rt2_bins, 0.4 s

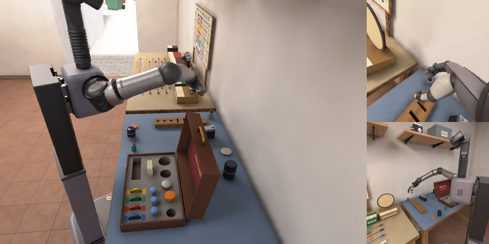R 639 -25 179, 3 40 -92, 98 -19 -5, 48, tips 12 9 105, 20 70 105, 5 70 105, -8 34 55. Base. Camera -111 -1015 803, 46 69 -56, 84 -54 4

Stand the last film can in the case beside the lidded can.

0 155 105 99 153 116 79 102 128 128 128 128 128 128 128 128 128 128 128 128 128 128 128
